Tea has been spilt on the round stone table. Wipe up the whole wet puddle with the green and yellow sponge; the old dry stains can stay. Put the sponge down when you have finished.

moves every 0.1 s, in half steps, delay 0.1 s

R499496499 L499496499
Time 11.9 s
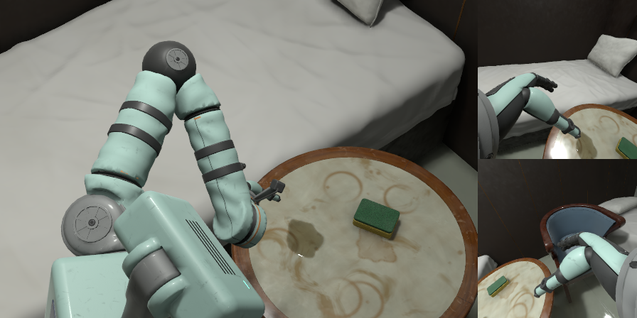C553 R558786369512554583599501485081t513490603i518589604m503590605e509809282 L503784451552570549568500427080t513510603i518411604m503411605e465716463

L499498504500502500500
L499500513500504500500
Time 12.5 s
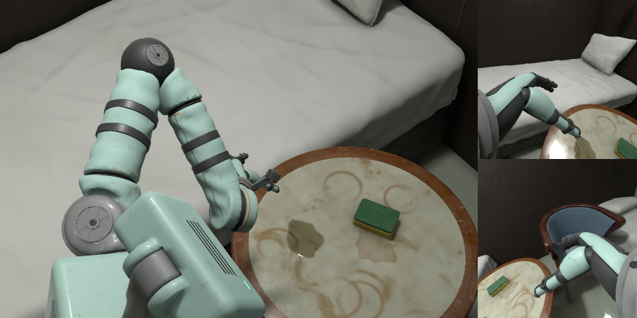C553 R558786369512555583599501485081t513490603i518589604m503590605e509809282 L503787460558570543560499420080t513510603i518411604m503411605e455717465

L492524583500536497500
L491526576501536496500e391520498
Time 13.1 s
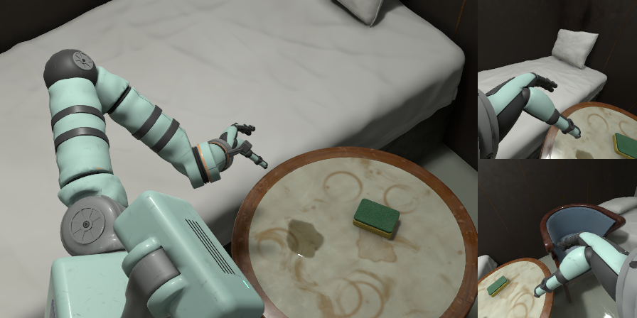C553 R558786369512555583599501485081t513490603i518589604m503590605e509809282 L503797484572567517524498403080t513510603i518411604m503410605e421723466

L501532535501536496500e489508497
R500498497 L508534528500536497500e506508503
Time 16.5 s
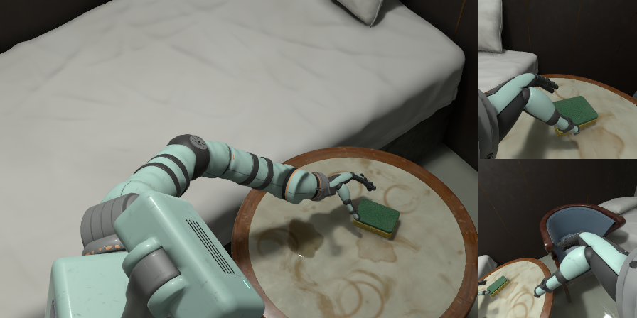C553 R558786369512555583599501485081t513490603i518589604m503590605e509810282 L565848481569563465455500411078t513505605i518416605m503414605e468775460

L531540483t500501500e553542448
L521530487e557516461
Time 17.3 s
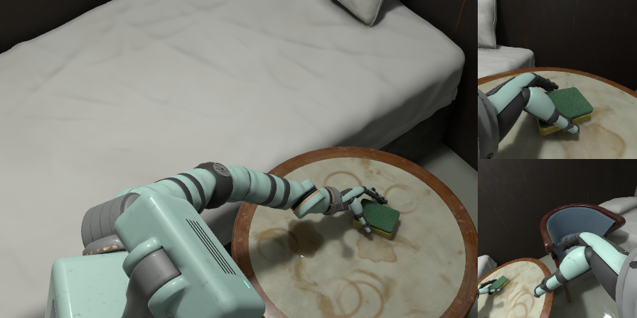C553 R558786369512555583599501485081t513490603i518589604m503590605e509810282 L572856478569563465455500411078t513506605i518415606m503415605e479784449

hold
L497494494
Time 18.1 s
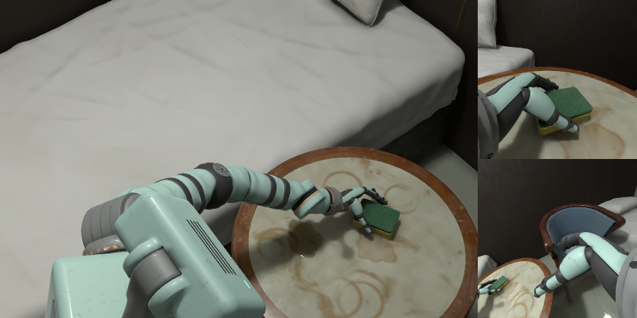C553 R558786369512555583599501485081t513490603i518589604m503590605e509810282 L572856478569563465455500411072t513503605i518418606m503419605e479784449

Lt500492499i500509499m500505500
L500496494t500497499i500502499m500504500
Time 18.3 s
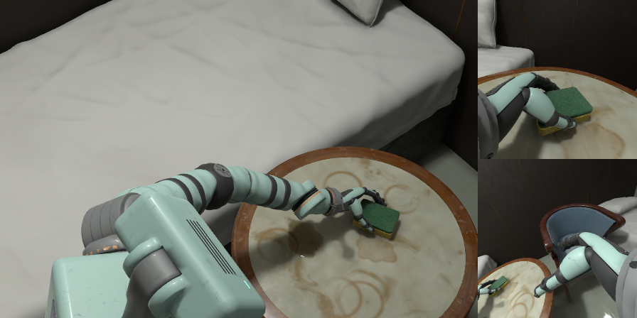C553 R558786369512555583599501485081t513490603i518589604m503590605e509810282 L572857478569563465455500411059t513497605i518425606m504425605e479784449

Lt500496500i500503500
L500496497t500495500i500502500
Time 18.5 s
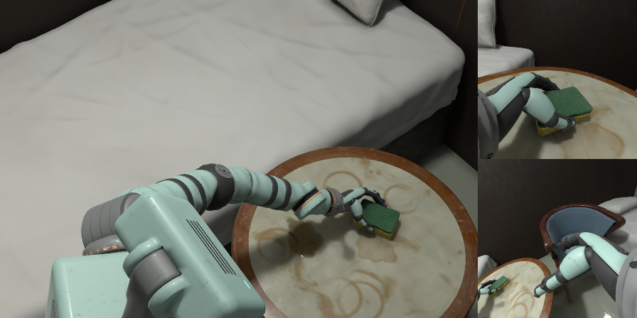C553 R558786369512555583599501485081t513490603i518589604m503590605e509810282 L573857478569563465455500411058t513496604i518426605m504426605e480784448

L499494496t500490500i500505500m500504499
L493484496t500487500i500507500m500505500
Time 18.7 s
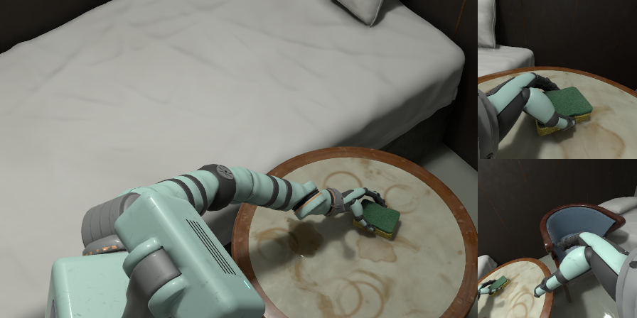C553 R558786369512555583599501485081t513490603i518589604m503590605e509810282 L573857478569563465455500411056t513495604i518427605m504427605e480784448

L484470498t500487500i500507500m500506500
L475462497t500491500e450488532
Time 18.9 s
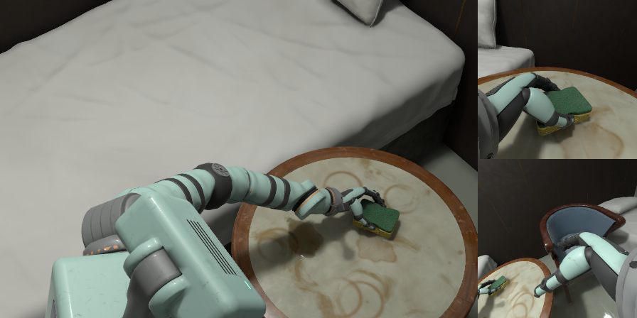C553 R558786369512555583599501485081t513490603i518589604m503590605e509810282 L572855478569563465455500411049t513490605i518430605m504428605e478784449

L465462496501498499500t500495500i500504500e457466542
L460466497i500503500
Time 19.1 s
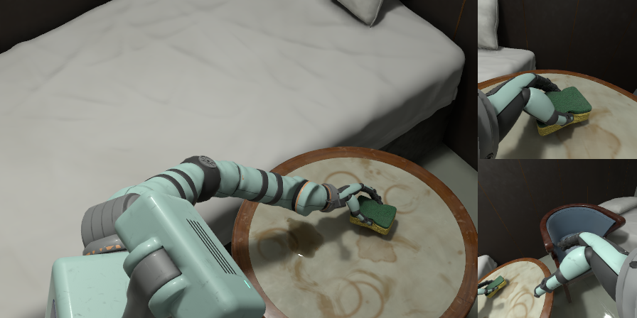C553 R558786369512555583599501485081t513490603i518589604m503590605e509810282 L569852478569563465455500411045t513489605i518431605m504430605e473783453

L446474500499496501500t500498500i500501500e466454539
L422488501499494501500e453458538
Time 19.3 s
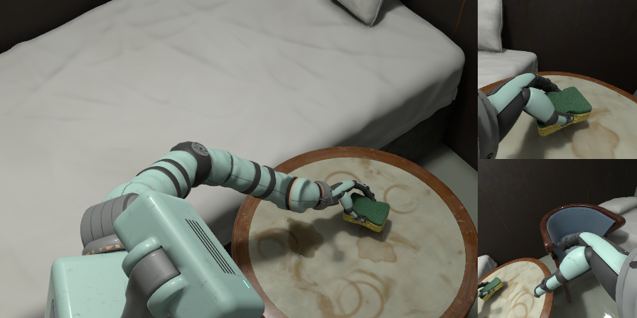C553 R558786369512555583599501485081t513490603i518589604m503590605e509809282 L564849478570563467456501410046t513489605i518431605m504430605e469778458

L407500502500494500500t500499500e440474528
L409506502499494499500i500501500
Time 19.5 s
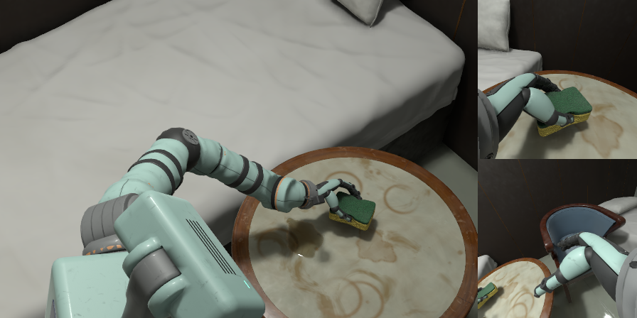C553 R558786369512555583599501485081t513490603i518589604m503590605e509809282 L555849479570564468459500409047t513490605i518431605m504430605e463773462

L424506502499496499500
L445506501500498500500
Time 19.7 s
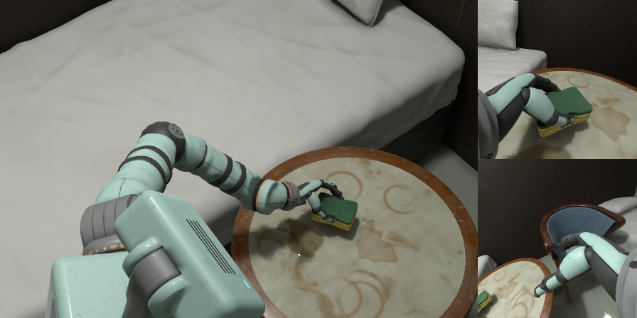C553 R558786369512555583599501485081t513490603i518589604m503590605e509810282 L545850479571563470461500408049t513492605i518431605m504430605e456771464

L469502500500498500500t500497500i500501500m500502500
hold
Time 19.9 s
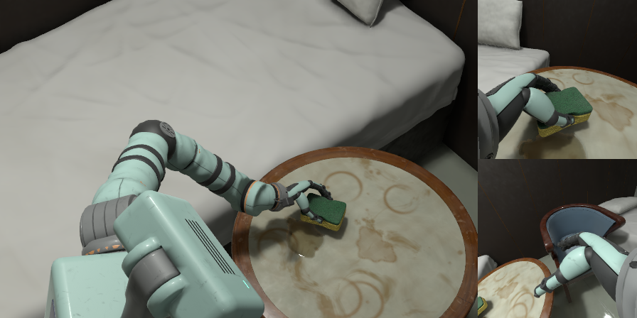C553 R558786369512555583599501485081t513490603i518589604m503590605e509810282 L540851480571563470461500408049t513492605i518430606m504430605e452770465

hold
Li500501500
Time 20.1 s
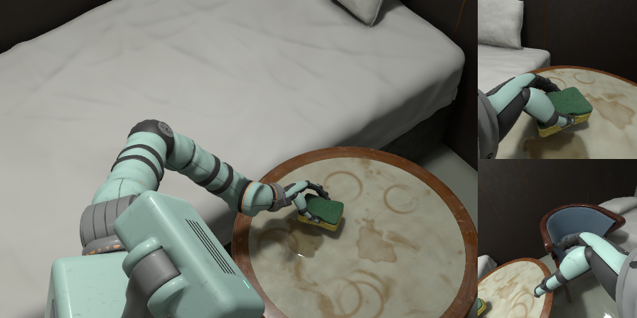C553 R558786369512555583599501485081t513490603i518589604m503590605e509810282 L540851480571563470462500408050t513492605i518430606m504430606e451770465

L499496499
L497502497
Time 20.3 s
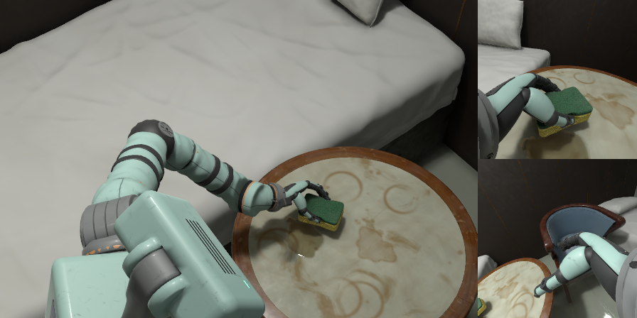C553 R558786369512555583599501485081t513490603i518589604m503590605e509810282 L540851480571563470462500408050t513492605i518430606m504430606e451770465

L494516491
L493524482
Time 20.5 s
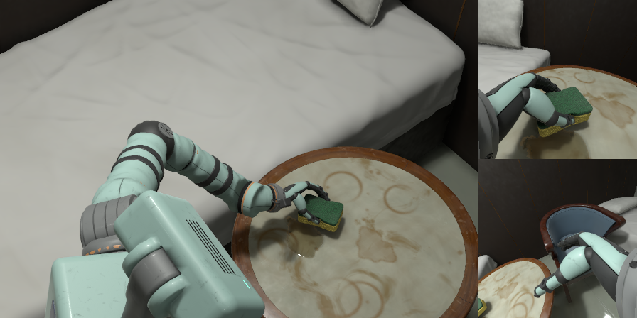C553 R558786369512555583599501485081t513490603i518589604m503590605e509810282 L539852480571563470462500408050t513492605i518430606m504430606e451770465

L490524473
L485516462
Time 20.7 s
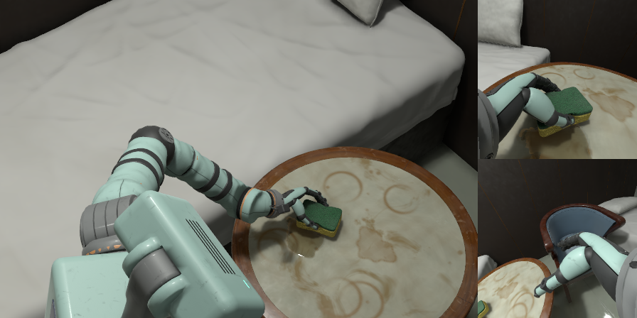C553 R558786369512555583599501485081t513490603i518589604m503590605e509810282 L539855477571563470462500408050t513492605i518430606m504430606e451773464

L480506449
L475500440
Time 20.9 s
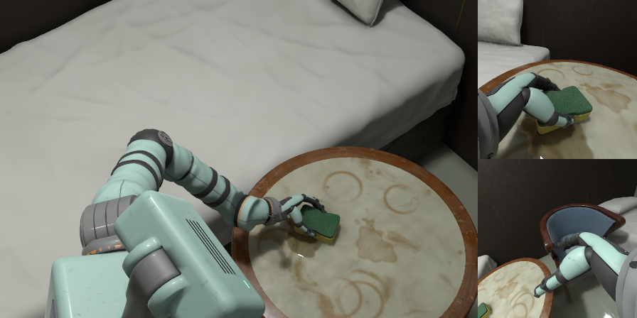C553 R558786369512555583599501485081t513490603i518589604m503590605e509810282 L537857473572563471462500408050t513492605i518429606m504430606e450775463

L475498438
L475500438
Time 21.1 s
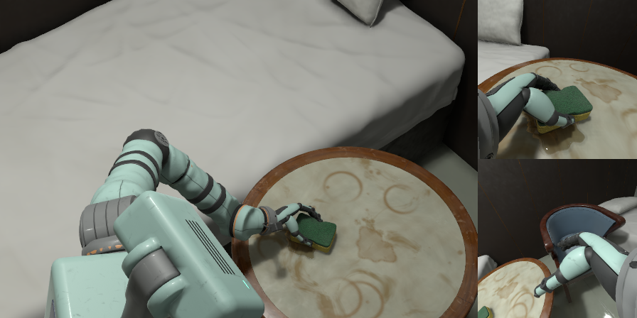C553 R558786369512555583599501485081t513490603i518589604m503590605e509810282 L534857467572563471462500408050t513492605i518429606m504430606e448775463

L475498438
L468498447
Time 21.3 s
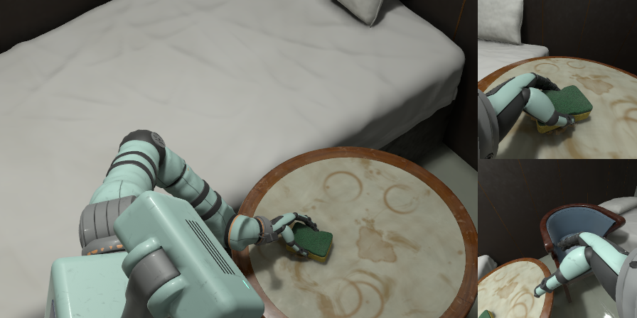C553 R558786369512555583599501485081t513490603i518589604m503590605e509810282 L531857460572564471462500408050t514492605i518429606m504429606e446775463

L459498467
L458498494
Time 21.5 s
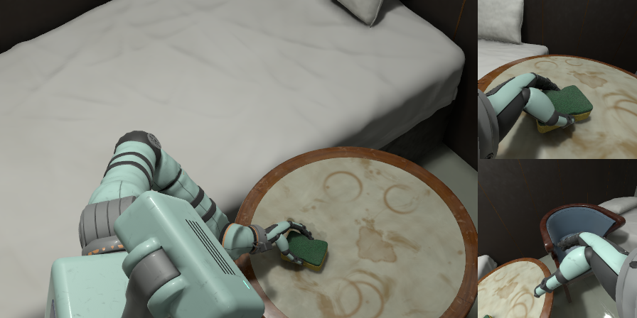C553 R558786369512555583599501485081t513490603i518589604m503590605e509810282 L528857455572564471462500408050t514492605i518429606m504430606e444775463

L467498524
L486498545
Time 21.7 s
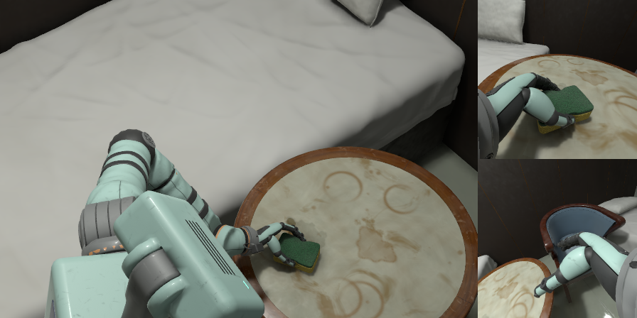C553 R558786369512555583599501485081t513490603i518589604m503590605e509810282 L523857456571563471462500408050t514493605i518429606m504430606e441774463

L504498555
L517498559
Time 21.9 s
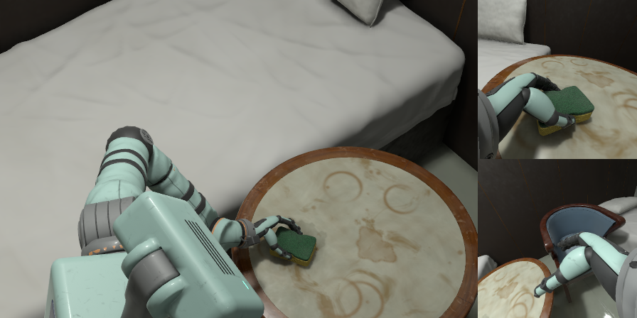C553 R558786369512555583599501485081t513490603i518589604m503590605e509810282 L523857462571563470462500408051t514493605i518429606m504430606e440773464

L522498560
L524496558
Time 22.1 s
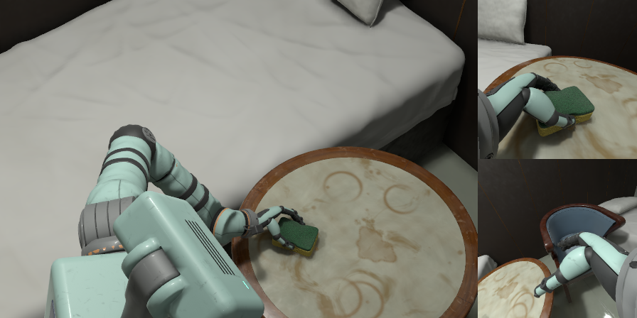C553 R558786369512555583599501485081t513490603i518589604m503590605e509810282 L525858468571563470461500408051t514493605i518430606m504430605e442772464

L522496557
L521490555
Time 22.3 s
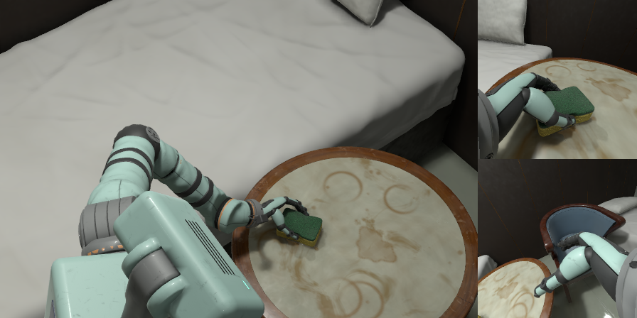C553 R558786369512555583599501485081t513490603i518589604m503590605e509810282 L528857475571563470461500408051t514493605i518430606m504430605e444772464

L518474550
L514466551
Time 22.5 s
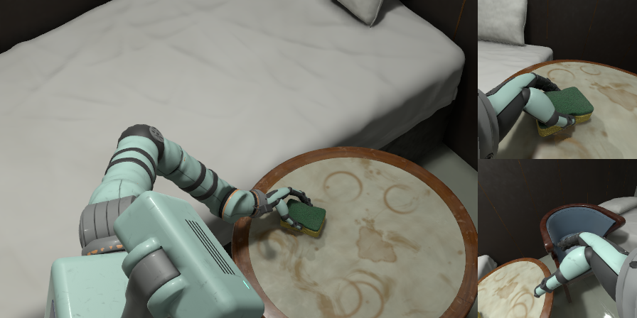C553 R558786369512555583599501485081t513490603i518589604m503590605e509810282 L530856481571563470461500408051t514493605i518430606m504430606e446772464

L514470559
L514480559
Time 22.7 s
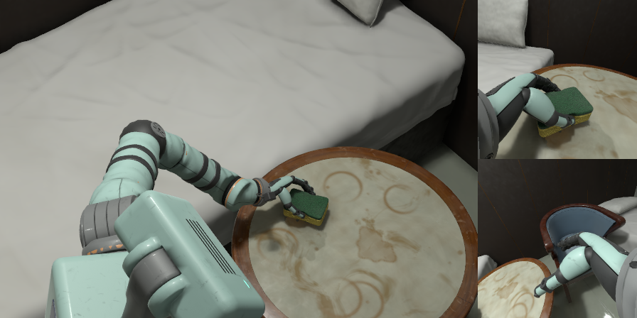C553 R558786369512555583599501485081t513490603i518589604m503590605e509810282 L532853487571563470461500408051t513493605i518430606m504430606e447770465

L508494548501498501500
L505500528
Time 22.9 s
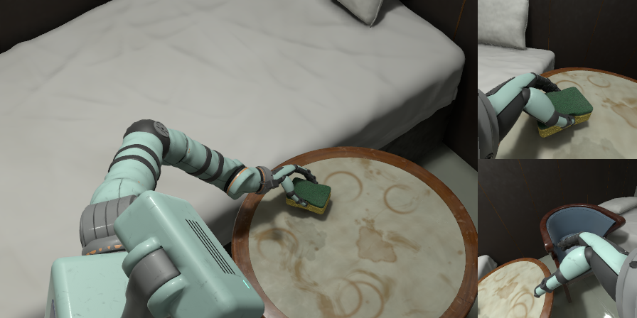C553 R558786369512555583599501485081t513490603i518589604m503590605e509810282 L533852494571563470462500408051t513493605i518430606m504430606e449770465

L501500510
L499496501
